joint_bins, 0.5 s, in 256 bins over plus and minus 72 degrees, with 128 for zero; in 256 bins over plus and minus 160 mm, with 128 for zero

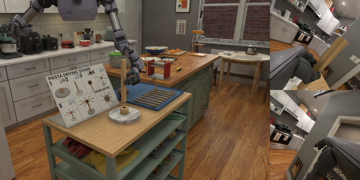R joints -22 48 135 -7 -40 60, 470 -346 450, 62 9 -78, 79 -9 61, 96, tips 15 -12 123, 26 105 124, 5 106 125, -16 106 122, -40 102 103. L joints 16 13 72 73 -30 13, 645 239 223, 44 -83 -34, -88 -47 0, 17, tips 16 -30 124, 22 -62 126, 5 -62 125, -12 -43 55, -28 -40 51. Torso joints 759. Base. Camera 1795 48 592, -92 20 -34, 21 98 0

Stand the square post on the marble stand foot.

128 128 128 128 128 128 255 128 128 128 128 128 128 128 128 128 128 128 128 128 128 128 132 128 115 146 129 107 5 128 128 128 128 128 128 128 128 128 128 128 128 128 128 128 128 128 128 128
